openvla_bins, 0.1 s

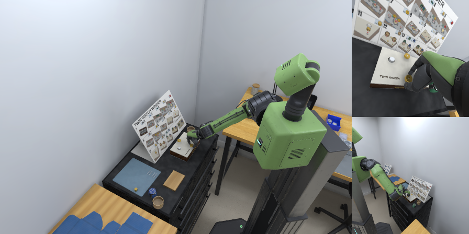R 102 178 1625, -1 75 66, -61 -53 59, 15, tips 15 25 124, 16 66 126, 7 44 69, -10 42 61. Base. Camera 2147, 2 -76 -66

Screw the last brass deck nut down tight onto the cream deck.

128 128 128 128 128 128 33 124 130 128 132 126 128 128 128 128 128 128 128 128 128 128
